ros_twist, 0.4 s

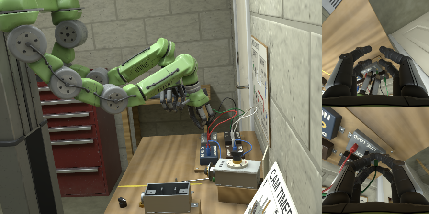R 597 116 88, 20 13 -97, -64 76 -3, 0, tips 18 -6 146, 18 5 147, -18 9 147, -18 -7 148. L 475 211 136, 9 -6 -99, 57 82 0, 16, tips 18 16 146, 18 -16 147, -18 -17 147, -18 16 147. Base. Camera 649 -1298 544, -15 96 -25, 99 12 -10

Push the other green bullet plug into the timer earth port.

right_twist: {linear: {x: -0.003, y: -0.002, z: -0.029}, angular: {x: 0.00, y: 0.00, z: 0.00}}
right_gripper: {position: 0.000}
right_thumb: {thumb_x: 0.000, thumb_y: 0.000, thumb_z: 0.000}
right_index: {index_x: 0.000, index_y: 0.000, index_z: 0.000}
right_middle: {middle_x: 0.000, middle_y: 0.000, middle_z: 0.000}
right_ring: {ring_x: 0.000, ring_y: 0.000, ring_z: 0.000}
left_twist: {linear: {x: 0.000, y: 0.000, z: 0.000}, angular: {x: 0.00, y: 0.00, z: 0.00}}
left_gripper: {position: 0.016}
left_thumb: {thumb_x: 0.000, thumb_y: 0.000, thumb_z: 0.000}
left_index: {index_x: 0.000, index_y: 0.000, index_z: 0.000}
left_middle: {middle_x: 0.000, middle_y: 0.000, middle_z: 0.000}
left_ring: {ring_x: 0.000, ring_y: 0.000, ring_z: 0.000}
cmd_vel: {linear: {x: 0.000, y: 0.000}, angular: {z: 0.000}}
